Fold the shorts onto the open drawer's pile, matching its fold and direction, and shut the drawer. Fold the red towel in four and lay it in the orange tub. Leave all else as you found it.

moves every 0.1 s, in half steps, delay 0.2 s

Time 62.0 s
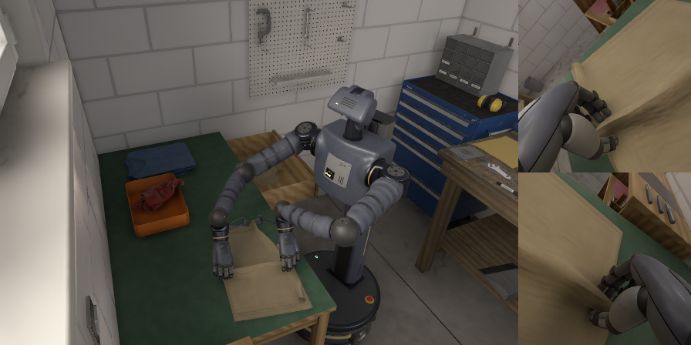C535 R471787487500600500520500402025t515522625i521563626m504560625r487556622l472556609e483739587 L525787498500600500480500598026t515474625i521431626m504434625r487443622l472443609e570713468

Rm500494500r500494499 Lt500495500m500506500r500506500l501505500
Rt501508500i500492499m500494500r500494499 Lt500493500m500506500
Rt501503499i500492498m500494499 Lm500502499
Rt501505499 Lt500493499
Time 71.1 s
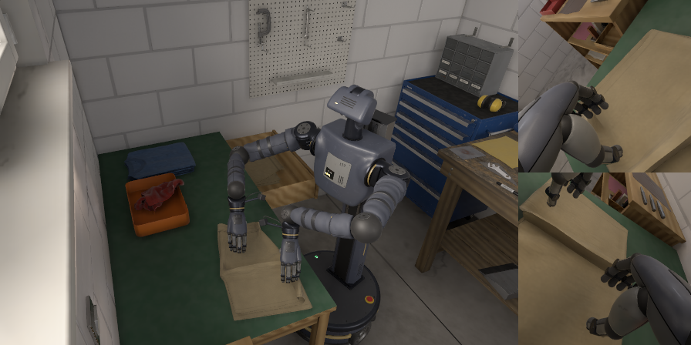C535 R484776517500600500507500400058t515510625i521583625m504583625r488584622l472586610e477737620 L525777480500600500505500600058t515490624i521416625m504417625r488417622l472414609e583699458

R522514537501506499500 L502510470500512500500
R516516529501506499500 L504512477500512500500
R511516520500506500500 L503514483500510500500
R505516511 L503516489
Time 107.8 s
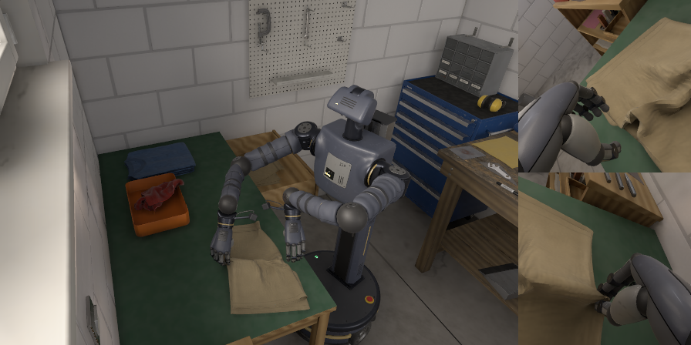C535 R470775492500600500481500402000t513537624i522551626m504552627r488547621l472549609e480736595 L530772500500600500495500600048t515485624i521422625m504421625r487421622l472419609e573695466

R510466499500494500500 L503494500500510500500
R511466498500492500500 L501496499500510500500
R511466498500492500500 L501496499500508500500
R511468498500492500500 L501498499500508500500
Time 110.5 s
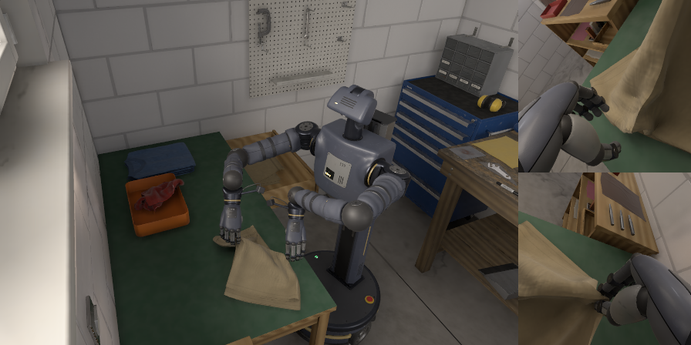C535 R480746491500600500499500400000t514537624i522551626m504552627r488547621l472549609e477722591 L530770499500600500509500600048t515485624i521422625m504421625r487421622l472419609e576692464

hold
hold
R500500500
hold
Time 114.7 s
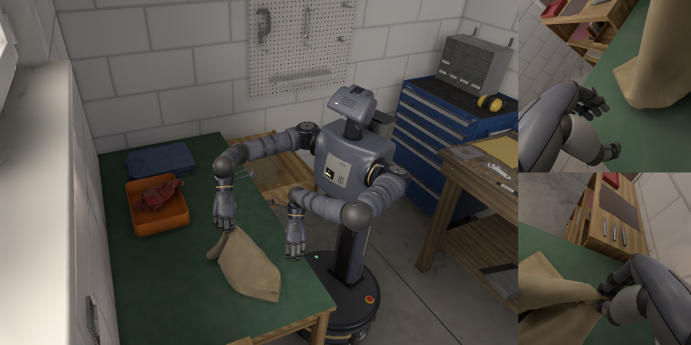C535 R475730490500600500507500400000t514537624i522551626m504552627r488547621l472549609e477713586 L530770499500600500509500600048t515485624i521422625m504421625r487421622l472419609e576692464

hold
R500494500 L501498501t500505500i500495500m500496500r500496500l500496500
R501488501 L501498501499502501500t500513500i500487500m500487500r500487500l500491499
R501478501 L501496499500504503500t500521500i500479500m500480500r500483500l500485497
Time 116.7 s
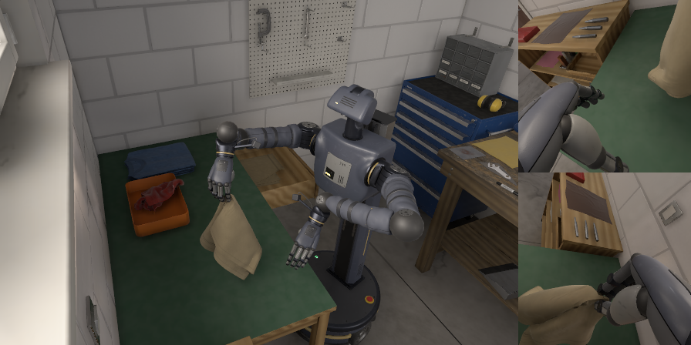C535 R472699496500600500480500402000t514538624i522551626m502550627r488547621l472549609e478695586 L534757487473595512540500592096t515512623i521394624m504394625r487393621l472396602e608688450

R491494525500526500500 L491482479514514520500e574514494
R492496527501526499500 L487484477515514522500
R492494527501526501500 L485484476514514520500
R491494528501526501500 L484484477515514519500
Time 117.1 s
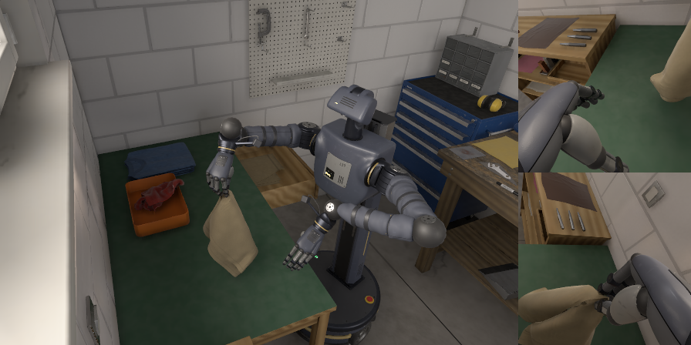C535 R471698501500600500462500408000t514538624i522551626m502549626r488547621l472549609e477694590 L531754483461589524550498587096t515512623i521394624m504394625r487393621l472396602e624691447

R489496529500526500500i496479490 L480484475514512520500
R489496532501526499500 L477484475514512520500
R489496532500526500500t505532485 L474486475514514520500
R491496534500524500500i496479490 L472488474514514520500
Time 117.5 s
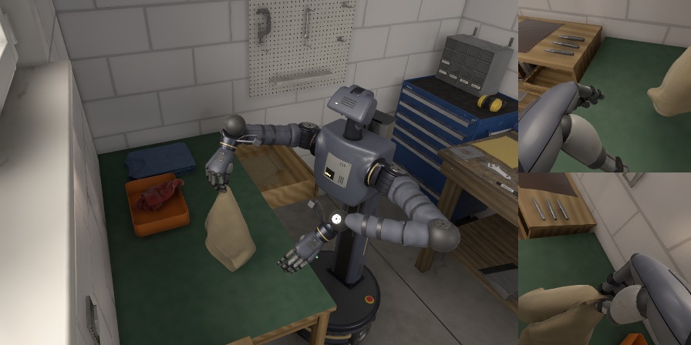C535 R468697507500600500445500417000t514538624i522551626m502549627r488547621l472549609e476693594 L527750478452580537559497581096t515512623i521394624m504394625r487393621l472396602e635696447

R489498535500524500500 L474488475515512519500
R488498534500522500500 L472488477514512517500e500502500
R489498532501522499500 L472490479511510517500e489496500
R491496528501518499500 L474492484509508516500e487496498
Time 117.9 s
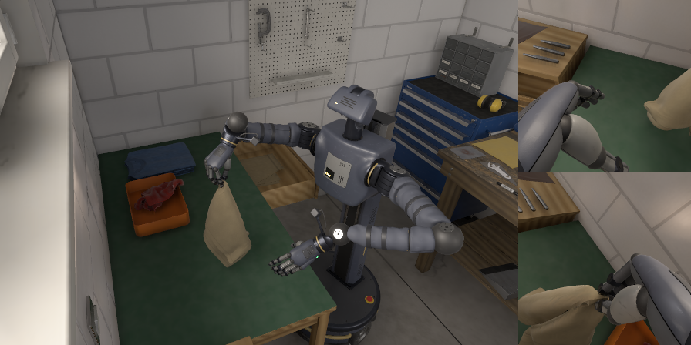C535 R466697514500600500431500428000t513538624i522551626m502549627r488547621l472549609e475693599 L521747474447568550567497574096t515512623i521394624m504394625r487393621l472396602e639699447

R494498522500514500500 L479494487508508512500e487500498
R495498515501510501500 L486496488507506507500e493500498
R498498510501506501500 L492496491504502504500e492498500
R500496506500504500500
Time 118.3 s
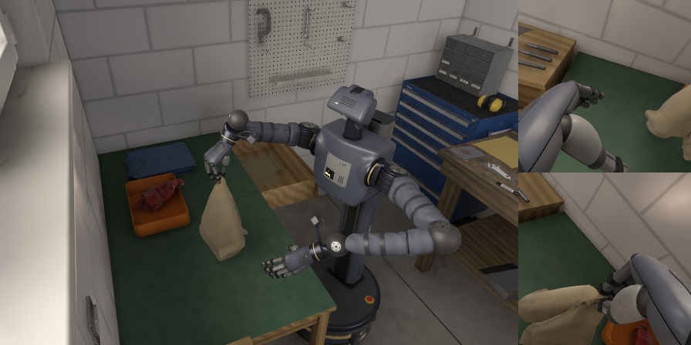C535 R464697519500600500422500437000t513538624i522551626m502549627r488547621l472549609e474693602 L515745470444559558572500570096t515512623i521394624m504394625r487393621l472396602e637698447

hold
hold
L500500500
hold
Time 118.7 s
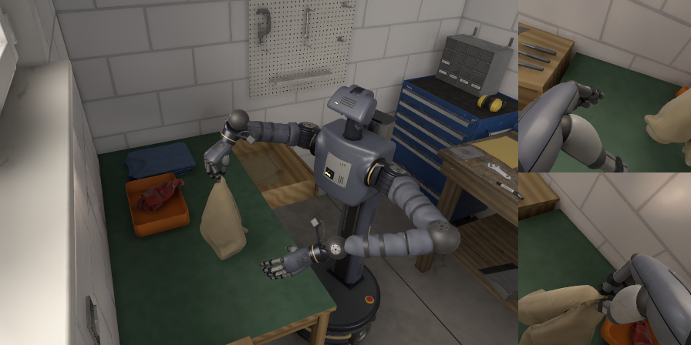C535 R464697520500600500421500439000t513538624i522551626m502549627r488547621l472549609e474692603 L515745470443557559572500569096t515512623i521394624m504394625r487393621l472396602e636697447

hold
hold
hold
hold
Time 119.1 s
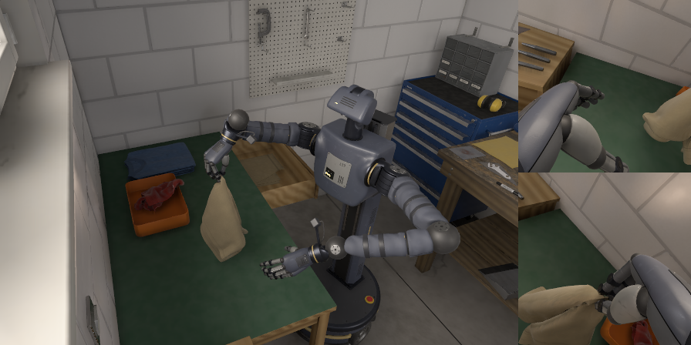C535 R464697520500600500421500439000t513538624i522551626m502549627r488547621l472549609e474692603 L515745469443557559572500569096t515512623i521394624m504394625r487393621l472396602e636697447

hold
hold
hold
hold
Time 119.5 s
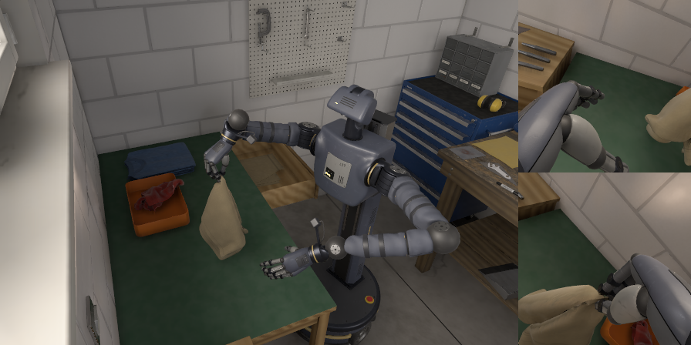C535 R464697520500600500421500439000t513538624i522551626m502549627r488547621l472549609e474692603 L515745470443557559572500569096t515512623i521394624m504394625r487393621l472396602e636697447

hold
hold
hold
hold
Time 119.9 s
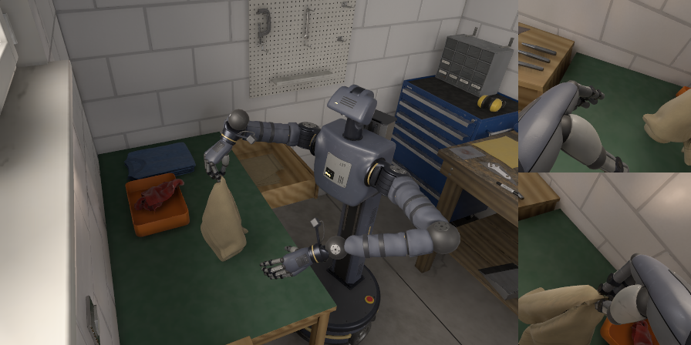C535 R464697520500600500421500439000t513538624i522551626m502549627r488547621l472549609e474692603 L515745470443557559572500569096t515512623i521394624m504394625r487393621l472396602e636697447

hold
hold
hold
hold
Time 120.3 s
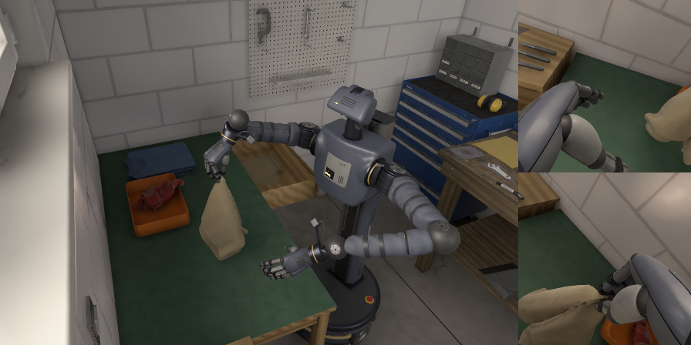C535 R464697520500600500421500439000t513538624i522551626m502549627r488547621l472549609e474692603 L515745470443557559572500569096t515512623i521394624m504394625r487393621l472396602e636697447

hold
hold
hold
hold
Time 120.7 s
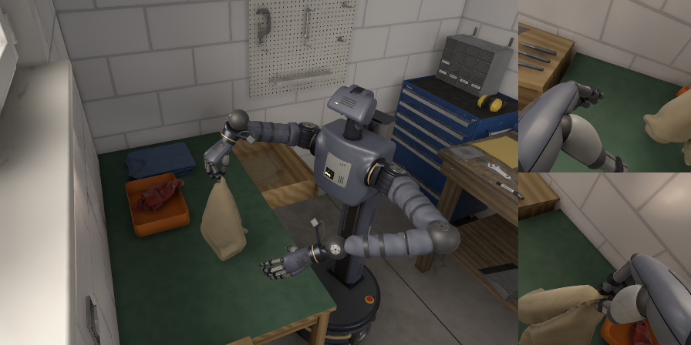C535 R464697520500600500421500439000t513538624i522551626m502549627r488547621l472549609e474692603 L515745470443557559572500569096t515512623i521394624m504394625r487393621l472396602e636697447

hold
hold
hold
hold
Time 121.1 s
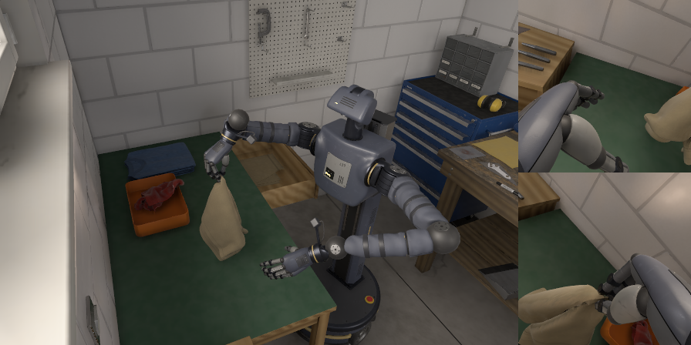C535 R464697520500600500421500439000t513538624i522551626m502549627r488547621l472549609e474692603 L515745470443557559572500569096t515512623i521394624m504394625r487393621l472396602e636697447

hold
hold
hold
hold
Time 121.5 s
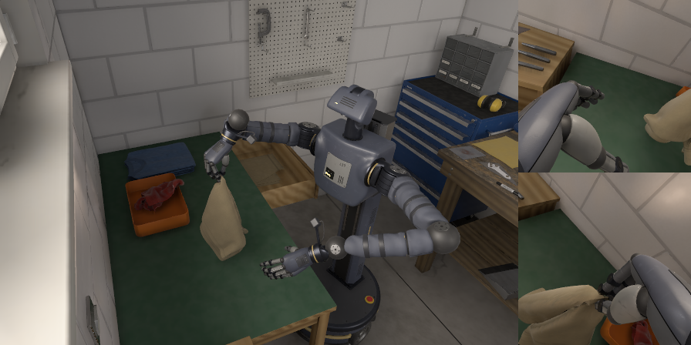C535 R464697520500600500421500439000t513538624i522551626m502549627r488547621l472549609e474692603 L515745470443557559572500569096t515512623i521394624m504394625r487393621l472396602e636697447

hold
hold
hold
hold
hold
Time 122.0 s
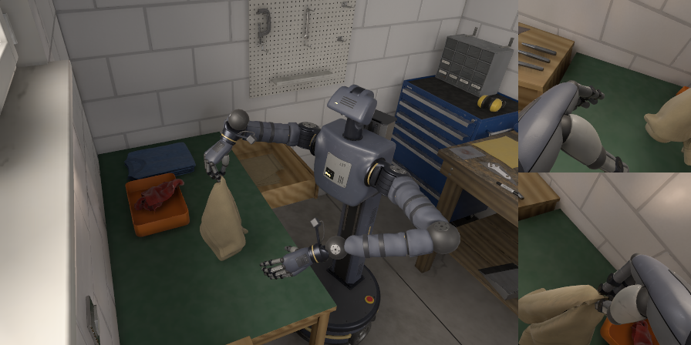C535 R464697520500600500421500439000t513538624i522551626m502549627r488547621l472549609e474692603 L515745470443557559572500569096t515512623i521394624m504394625r487393621l472396602e636697447

hold
hold
hold
hold
hold
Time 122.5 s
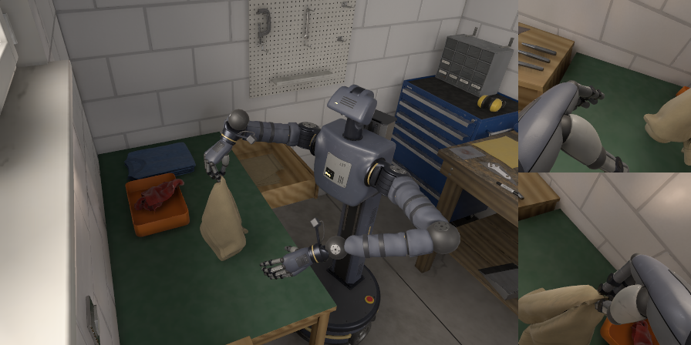C535 R464697520500600500421500439000t513538624i522551626m502549627r488547621l472549609e474692603 L515745470443557559572500569096t515512623i521394624m504394625r487393621l472396602e636697447

hold
hold
hold
hold
hold
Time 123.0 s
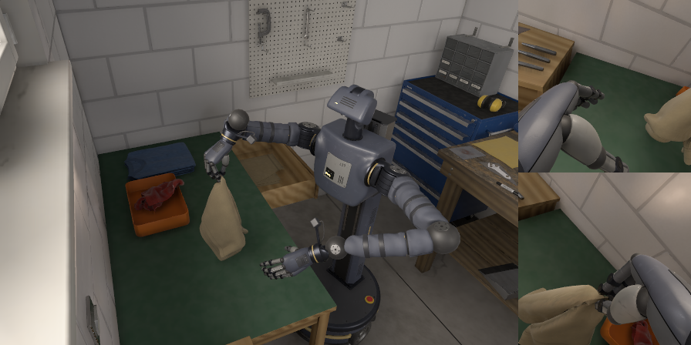C535 R464697520500600500421500439000t513538624i522551626m502549627r488547621l472549609e474692603 L515745470443557559572500569096t515512623i521394624m504394625r487393621l472396602e636697447

hold
hold
hold
hold
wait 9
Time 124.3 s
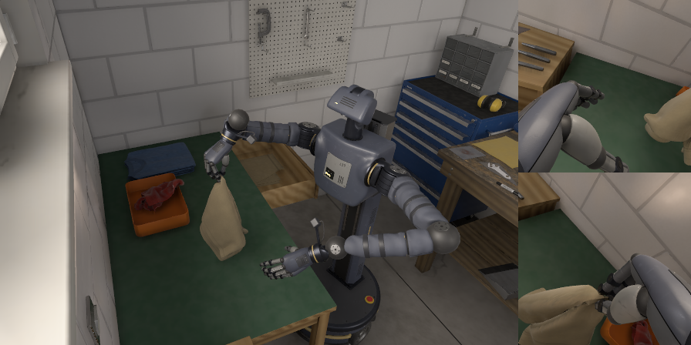C535 R464697520500600500421500439000t513538624i522551626m502549627r488547621l472549609e474692603 L515745470443557559572500569096t515512623i521394624m504394625r487393621l472396602e636697447

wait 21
R500498500 Lt500498501i500502501m500501500r500502500l500501501
R500498497 L501498499499502501500t500485502i500513501m500510500r500510500l500507504
R502498493500502500500 L503498497497502500500t500482501i500515501m500513500r500513500l500509505
R503498483500506500500 L507498493493502498500t500486501i500512500m500513500r500512500l500508504
R504498477500510500500 L509496489492502497500t500491500i500510500m500512501r500513500l500509504
R504498472500512500500 L510496485490504495500t500495500i500505500m500505500r500506500l500509502
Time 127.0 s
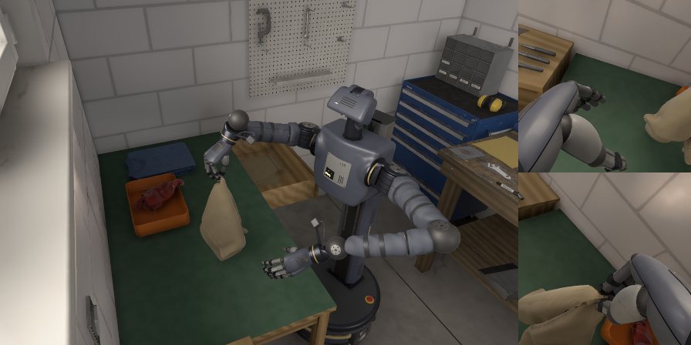C535 R464697520500600500421500439000t513538624i522551626m502549627r488547621l472549609e474692602 L515745469444558559573500569081t515500625i521406626m504402625r487402621l472402605e636697447

R505498468500512500500 L512494483489504497500i500505500m500505500r500505500l500504501
R507500466500514500500 L512494481486504497500t500498500i500500499m500501500r500502500l500503500e505474506
R507500466500514500500 L512494481486506497500t501491500i500504500m500503500e505476506
R508500468499516501500 L512494481485506495500t500498500i500501500m500501500e503476506
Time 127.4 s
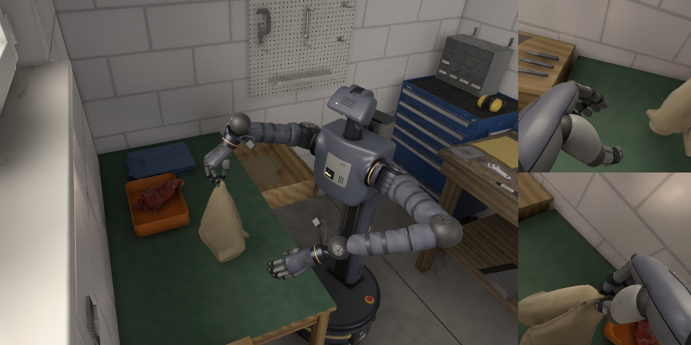C535 R464697514500600500416500446000t513538624i522551626m501549627r488547621l472549609e476691596 L517744466447563556574503567063t515491624i521415626m504412625r487413621l472412609e637691448

R508500468499516501500 L513494482486506494500t500501500m500502500r500501500e505478506
R508500471500514500500e515484469 L513494482486506494500i500499500e507484504
R509500472500514500500e516478474 L512494483486504497500
R511500473500516500500e518476475 L512496483486504497500
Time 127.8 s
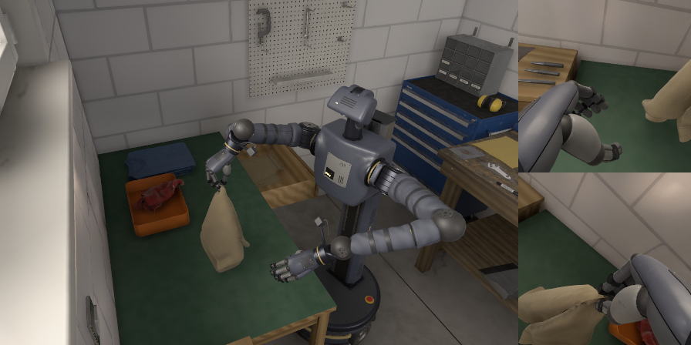C535 R466698507500600500410500456000t513538624i522551626m501549627r488547621l472549609e478689588 L520743462451571551577508563057t515488625i521417625m504414625r487415621l472413609e638686449

R511502473500516500500e518480475 L513496482485506495500e511506500
R511502476500514500500 L512494481485506495500e511508500
R512504478500514500500 L510496482487506495500e513512499
R512504481500514500500 L510496485487506498500e513516499
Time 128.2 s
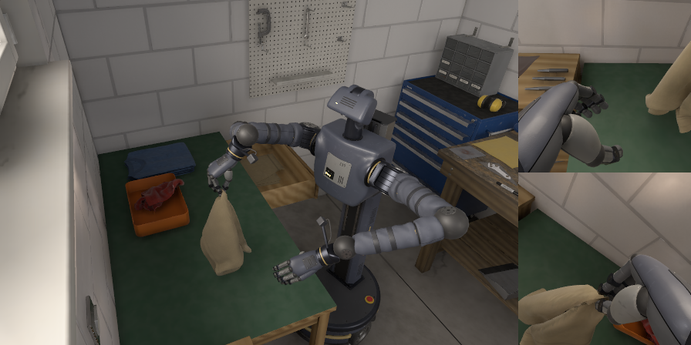C535 R468698501500600500406500466000t513538624i522551626m501549627r488547621l472549609e482684582 L522743458455577545580512559059t515490625i521416625m504415625r487415621l472413609e640686450

R512506481499512501500e515488481 L510496485484506501500e514514500
R513514482500510500500e513484488 L512496483483506502500e516514502
R512520483500508500500e512484489 L510494485483506502500e514514500
R513528485500508500500e510490490 L510496485483506502500e516516499
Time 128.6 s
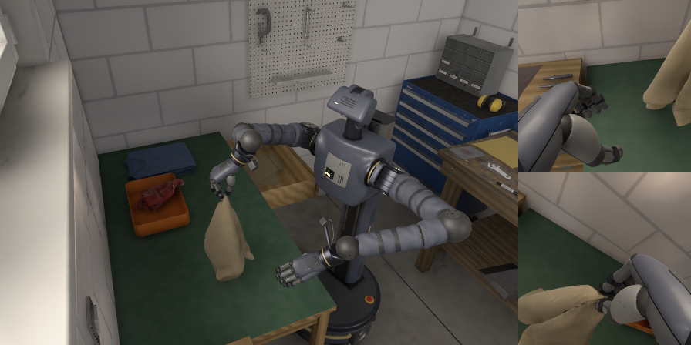C535 R470700496500600500403500475000t513539624i522551626m501549627r488547621l472549609e485683577 L525742454458582539582516554059t515490625i521416625m504415625r487415621l472413609e643688450

R513532485500510500500e506500489 L510496485483508502500e514516503
R513534488500510500500e505510487 L510498485486508502500e514514500
R513536490500508500500t506532484e502516487 L509496486486506502500e513512502
R512532492500506500500e502514490 L509496489487506501500
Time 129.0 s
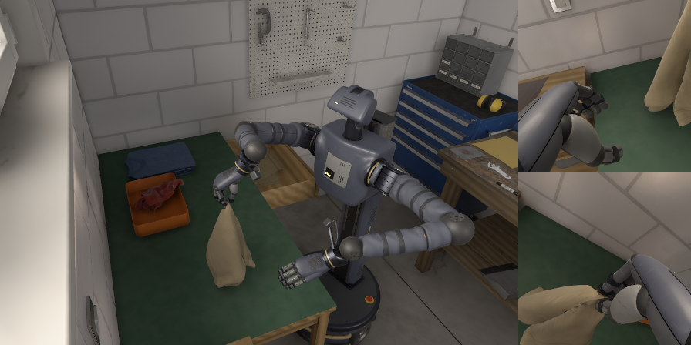C535 R473706492500600500402500482000t513539624i522551626m501549627r488547621l472549609e487681574 L527741450458586530585524547059t515490625i521416625m504415625r487415621l472413609e646692450

R510526493500506500500e504504493 L506498492490504501500
R507518496e504494496 L504498493491502503500
R507510499500502500500e503492500 L504498496493502501500
R503504500e501494501
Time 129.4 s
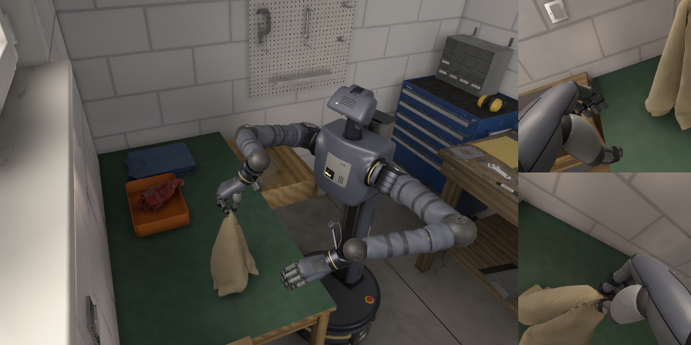C535 R475713490500600500401500487000t513539624i522551626m501550627r488547621l472549609e488683572 L528741447459588524586529541059t515490625i521416625m504415625r487415621l472413609e648693450

Re501496501
hold
hold
hold
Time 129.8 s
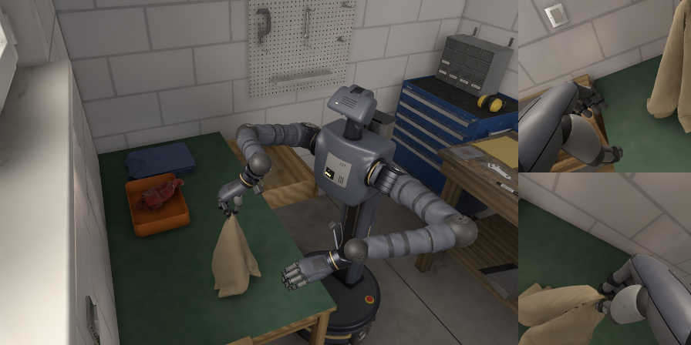C535 R476715490500600500401500488000t513539624i522551626m501550627r488547621l472549609e488682572 L529741446458588522586531540059t515490625i521416625m504415625r487415621l472413609e649694450

B497500500
R501498501 B487500500
B475500500
B462500500
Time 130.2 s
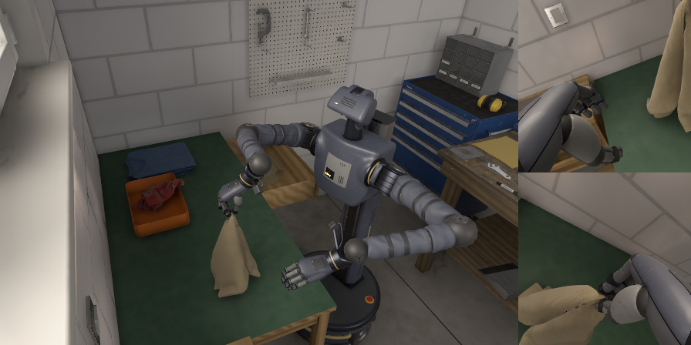C535 R476715490500600500401500488000t513539624i522551626m501550627r488547621l472549609e489682572 L529741446458588522586531540059t515490625i521416625m504415625r487415621l472413609e649694450

B452500500
B443500500
B438500500
B435500500
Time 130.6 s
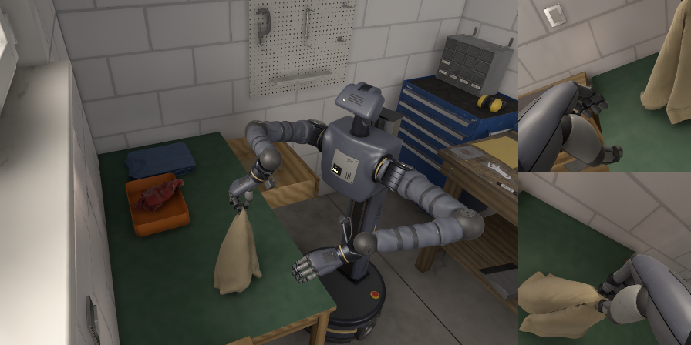C535 R487715499500600500401500488000t513539624i522551626m501550627r488547621l472549609e500682582 L540741455458588522586531540059t515490625i521416625m504415625r487415621l472413609e660694460

B435500500
B437500500
B441500500
B449500500
